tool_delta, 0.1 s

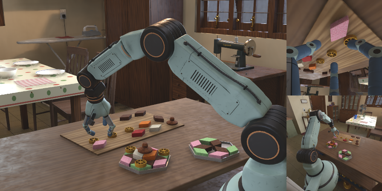R -164 475 1305, 8 92 38, -77 -19 61, 59, tips 0 -38 147, 33 19 147, -32 18 146. Base. Camera 551, 0 25 97, 100 1 0

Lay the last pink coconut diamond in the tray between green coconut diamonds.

R506504512499500499499t500499500i500500500m500500500 B500500500
